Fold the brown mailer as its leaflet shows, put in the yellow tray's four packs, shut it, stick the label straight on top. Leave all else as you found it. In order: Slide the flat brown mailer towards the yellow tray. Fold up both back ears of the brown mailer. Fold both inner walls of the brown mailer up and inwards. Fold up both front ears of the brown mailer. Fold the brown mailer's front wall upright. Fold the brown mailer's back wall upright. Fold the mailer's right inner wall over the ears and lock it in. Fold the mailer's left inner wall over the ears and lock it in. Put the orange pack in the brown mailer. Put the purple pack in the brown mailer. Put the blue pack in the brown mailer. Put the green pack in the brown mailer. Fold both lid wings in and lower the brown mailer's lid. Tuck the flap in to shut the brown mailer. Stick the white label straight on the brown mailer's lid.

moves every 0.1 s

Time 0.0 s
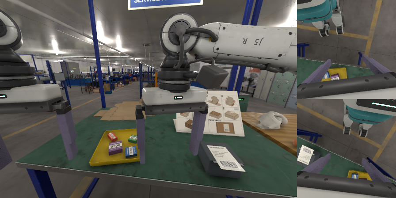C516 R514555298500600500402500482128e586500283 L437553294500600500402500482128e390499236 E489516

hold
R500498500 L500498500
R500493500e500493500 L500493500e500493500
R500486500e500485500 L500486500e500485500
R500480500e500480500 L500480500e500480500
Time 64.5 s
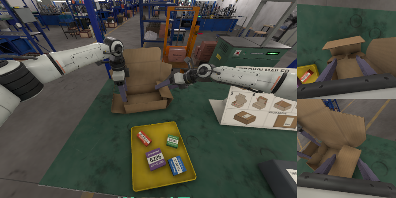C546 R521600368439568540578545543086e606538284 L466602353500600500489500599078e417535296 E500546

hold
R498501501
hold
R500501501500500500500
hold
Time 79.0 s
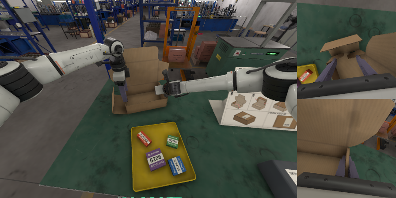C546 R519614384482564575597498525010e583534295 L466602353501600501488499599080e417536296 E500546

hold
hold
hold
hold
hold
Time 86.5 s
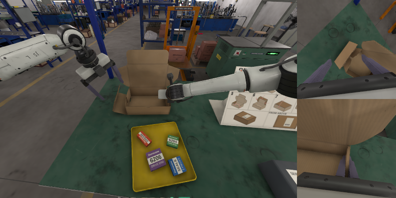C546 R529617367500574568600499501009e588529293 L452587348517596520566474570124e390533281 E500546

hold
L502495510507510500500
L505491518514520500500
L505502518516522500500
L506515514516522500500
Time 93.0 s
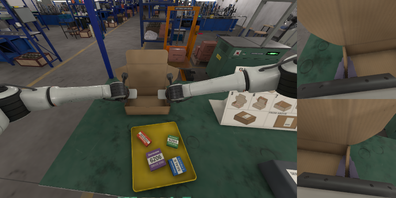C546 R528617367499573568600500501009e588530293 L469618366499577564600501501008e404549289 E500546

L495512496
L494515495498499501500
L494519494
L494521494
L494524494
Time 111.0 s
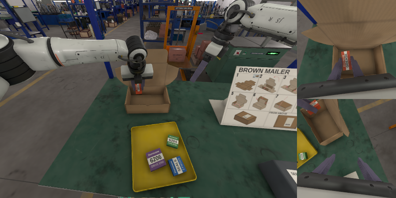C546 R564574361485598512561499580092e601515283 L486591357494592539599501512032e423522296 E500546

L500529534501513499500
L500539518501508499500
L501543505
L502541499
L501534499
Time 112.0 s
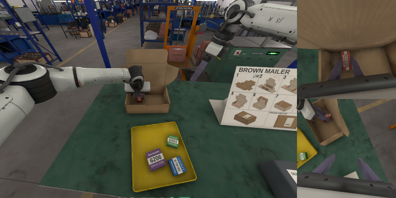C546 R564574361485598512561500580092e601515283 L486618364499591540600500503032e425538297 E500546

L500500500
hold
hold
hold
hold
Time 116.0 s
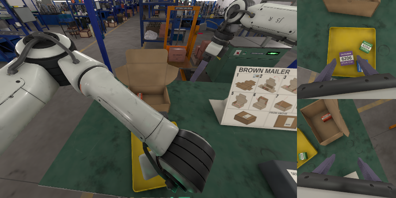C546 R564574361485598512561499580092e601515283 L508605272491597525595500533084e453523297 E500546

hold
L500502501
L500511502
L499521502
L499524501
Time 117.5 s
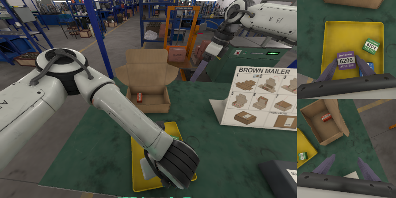C546 R564574361485598512561500580092e601515283 L507618273491597524594501534072e454530297 E500546

hold
L500500500500500500497
hold
L500500500500500500497
hold
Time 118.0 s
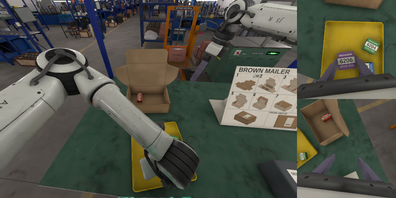C546 R564574361485598512561500580092e601515283 L507618273491597524594501534066e454530297 E500546

L500500500500500500497
hold
L500500500500500500497
L500499500
L500493500
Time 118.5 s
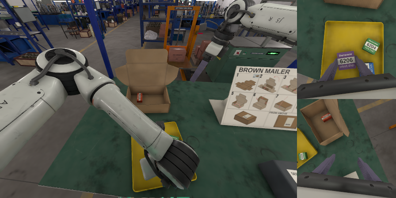C546 R564574361485598512561500580092e601514283 L507618273491597524594501534065e454530297 E500546

L500485500
L500475500
L500470500
L500480500
L500493500
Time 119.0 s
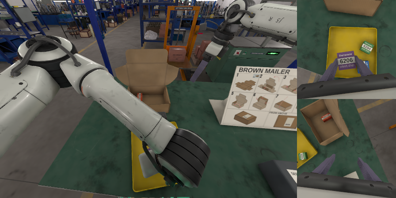C546 R564574361485598512561500580092e601514283 L507607273491597524594500534065e452524297 E500546

hold
hold
L496482511500503500500
L492465523500505500500
L490464532501505500500
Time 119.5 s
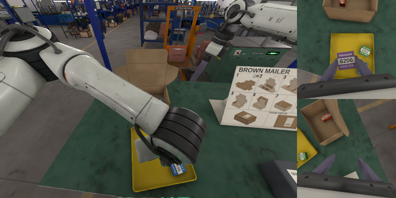C546 R564574361485598512561500580092e601515283 L505597280492597524596501529065e446520297 E500546

L488472537501505500500
L488483542500505500500
L487491545500505500500
L487496546500505500500
L487497547501505500500
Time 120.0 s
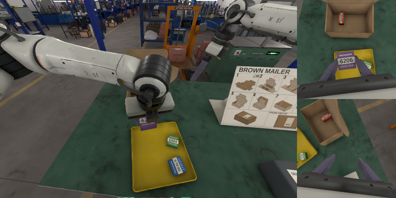C546 R564574361485598512561500580092e601515283 L498591304495597524598501519065e428518296 E500546

L486497547501505500500e480502497
L486498547501505500500e483502497
L487498547501505500500e488504498
L487497546501505500500e490503498
L487497546501505500500
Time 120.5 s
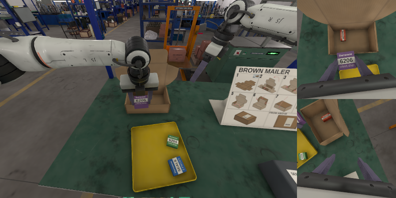C546 R564575361485598512561500580092e601515283 L491590328497597525599500511065e420521294 E500546

L487501544501505500500
L490514535501505500500
L493529524501504500500
L497539512501503500500
L500543503
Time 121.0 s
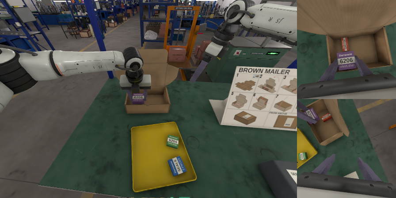C546 R564575361485598512561499580092e601515283 L486604345499597525600501503065e419529296 E500546

L501539499
L501533499
L501523499
L500514499
L500506500
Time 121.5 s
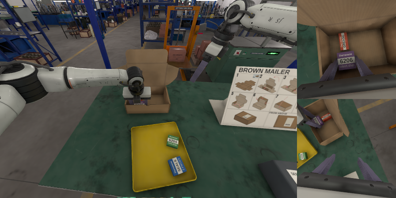C546 R564574361485598512561500580092e601515283 L486618345499597526600501503065e420537296 E500546

L501503499500500500512
hold
hold
L500500500
hold
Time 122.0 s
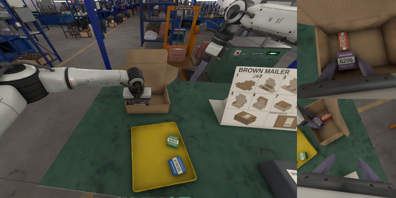C546 R564575361485598512561500580092e601515283 L487619345499597526600501503077e421537296 E500546

hold
hold
hold
L500495500
L500488500
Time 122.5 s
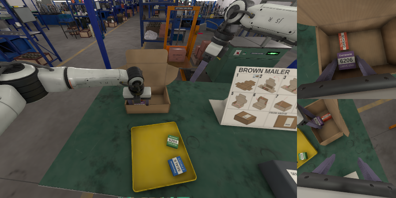C546 R564575361485598512561500580092e601515283 L487617345499597526600500503077e420537296 E500546

L500476500
L500466500
L500460500
L501458498499500500497e500476498
L507462489499498500500
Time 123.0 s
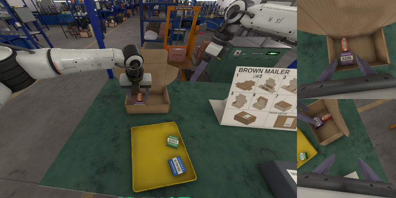C546 R564575361485598512561500580092e601515283 L487597344499597526600500503077e419528295 E500546

L515468478498496500500
L521482466498496500500
L525496456498496500500
L525502451498496500500
L526502451498496500500
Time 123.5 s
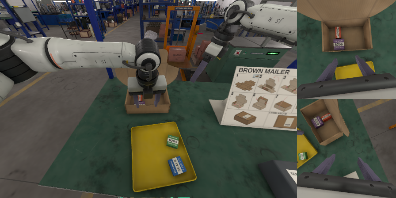C546 R564575361485598512561500580092e601515283 L500591321497597523599500511074e426521296 E500546

L526502451498496500500
L527502451497496499500
L527502451497496499500
L526502452498496500500
L526502452498496500500e536495498
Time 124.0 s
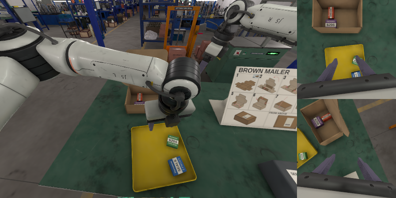C546 R564575361485598512561500580092e601515283 L514592294496598519598500519074e441520297 E500546

L526504451498496500500e537496496
L526510453498496499500
L524517455497496499500
L521528460497496500500
L518534467498496500500
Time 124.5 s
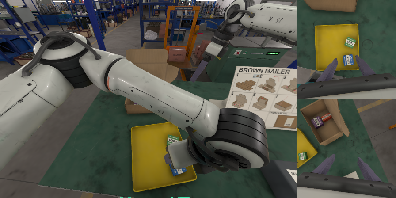C546 R564574361485598512561500580092e601515283 L527602270495599516596501526074e463522294 E500546

L511522481
hold
hold
L500500500
L500502500
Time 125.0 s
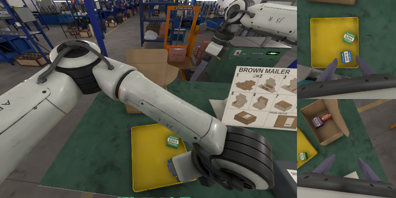C546 R564574361485598512561499580092e601515283 L529606267495599515596501528074e468525293 E500546

L499511502
L498521503
L499524503
L500522501500500500497
L500517500
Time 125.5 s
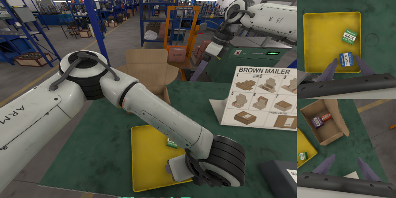C546 R564574361485598512561500580092e601515283 L528616268495599515596501528074e468530293 E500546

L500511500e500512501
L500505500e499510501
hold
hold
hold
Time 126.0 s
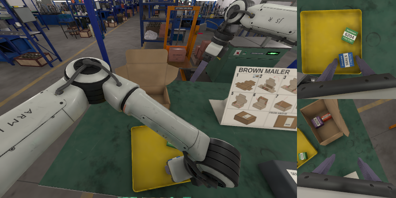C546 R564574361485598512561500580092e601515283 L528619267495599515596501528073e468533293 E500546

hold
L500500500500500500497
hold
L500500500500500500497
hold
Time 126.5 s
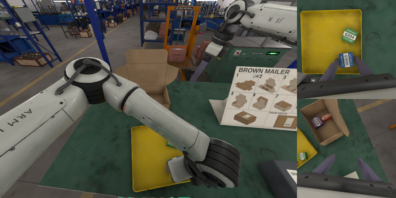C546 R564574361485598512561500580092e601515283 L528619267495599515596501528065e468533293 E500546

L500500500500500500497
hold
L500500500500500500497
hold
L500500500500500500497
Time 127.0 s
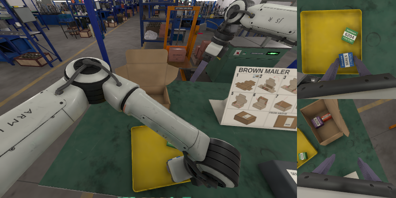C546 R564574361485598512561500580092e601515283 L528619267495599515596501528056e468533293 E500546

hold
L500500500500500500497
hold
L500500500500500500497
hold
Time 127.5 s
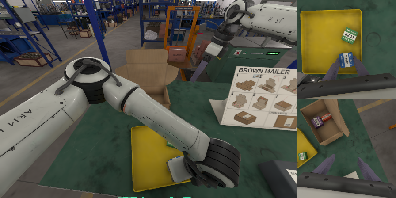C546 R564574361485598512561500580092e601515283 L528619267495599515596501528053e468533293 E500546

L500499500500500500497
L500494500
L500486500500500500497
L500476500
L500471500
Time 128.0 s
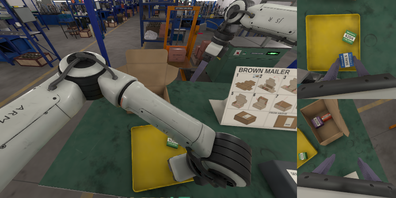C546 R564574361485598512561500580092e601515283 L529611267495599515596500528053e467530293 E500546

L500481501
L500494500
hold
hold
L497482511500502500500
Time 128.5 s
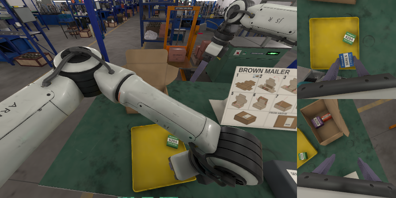C546 R564574361485598512561500580092e601515283 L528607268495599515596501527053e467528293 E500546

L494464524500504500500
L492464534500504500500
L491473540500504500500
L490483545500504500500
L490492548500504500500
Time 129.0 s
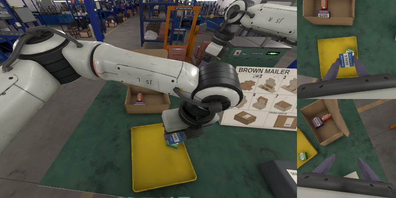C546 R564574361485598512561499580092e601515283 L523591289497599515598501519053e454521296 E500546

L489498550500504500500
L489499550501504500500
L490498550501504500500
L490498549501504500500
L489498549501504500500
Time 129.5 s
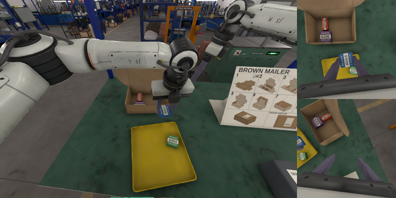C546 R564574361485598512561499580092e601515283 L518590317498599515599501512053e445523297 E500546

L489498550501504500500
L489499550501504500500
L490502547501504500500
L492515538501504500500
L495530526501504500500
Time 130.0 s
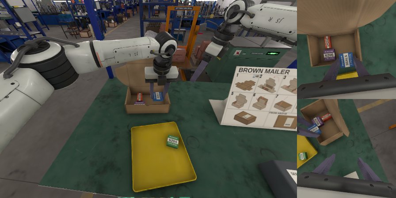C546 R564574361485598512561499580092e601515283 L512595342498599515600501504053e445527298 E500546

L498541513
L500544504
L501541500
L500534500
L500524500
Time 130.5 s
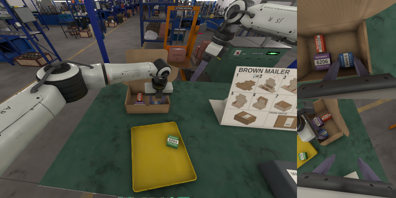C546 R564574361485598512561499580092e601515283 L512616344499599515600501503053e447538298 E500546

L500515500
L500507499
L501503500500500499512
L500501500
hold
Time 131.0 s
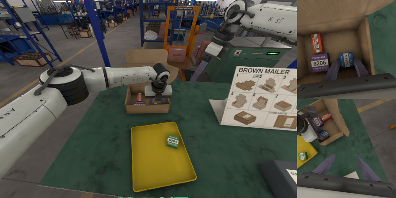C546 R564574361485598512561499580092e601515283 L512619344500599516600500503053e447541298 E500546

hold
hold
hold
hold
hold
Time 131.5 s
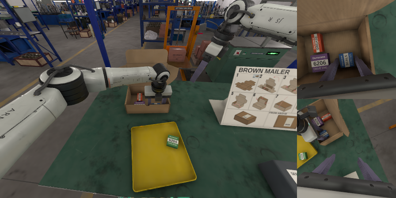C546 R564574361485598512561500580092e601515283 L512619344500599516600500503065e446541298 E500546

L500495500
L500488500
L500476500
L501465500
L500459500
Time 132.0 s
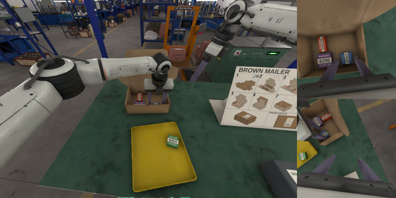C546 R564574361485598512561500580092e601515283 L512607344500599516600500503065e446535299 E500546

L499459500500502500504
L497467503501509500500
L495477503501515498500
L497485495501518498500
L502490486502519498500
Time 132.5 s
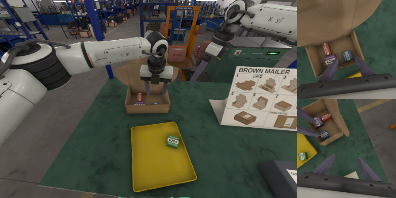C546 R564574361485598512561500580092e602515283 L511592342506598517598498479069e440528298 E500546

L506495481502519498500
L508499480501518497500
L509501479501518497500
L509501479502519498500
L508501478502519498500
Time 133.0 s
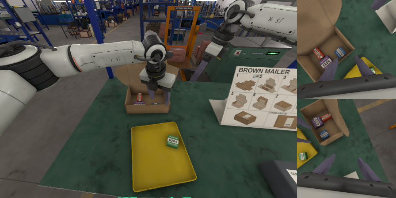C546 R564574361485598512561500580092e601515283 L515592331517597517584495445069e432528298 E500546

L508501478501518497500
L508501479501518497500
L509501479501519498500
L509501478501518498500
L508502478501518498500
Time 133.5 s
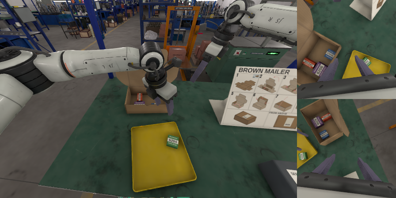C546 R564574361485598512561500580092e601515283 L520592319526596512559494419069e428531298 E500546

L508502478502519497500
L508501478502519497500
L508502478501518498500
L508504478501518498500
L508506479502519498500
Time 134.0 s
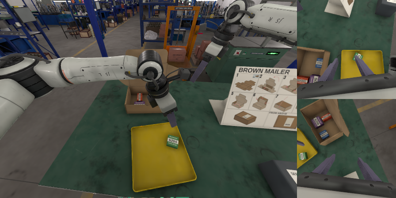C546 R564574361485598512561500580092e601515283 L524594306534594504526495404069e426534298 E500546

L507507480502519497500
L507509480501518497500
L506511481501518498500
L506514482502519498500
L505516483502519497500
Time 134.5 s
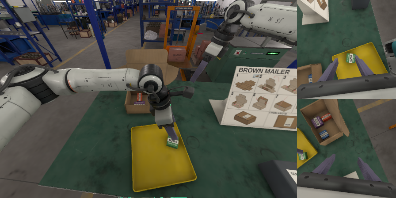C546 R564574361485598512561500580092e601515283 L527599297538593495493498400069e427540298 E500546

L505516484501518497500
L504514486501517498500
L503509491501510499500
L501503497
hold
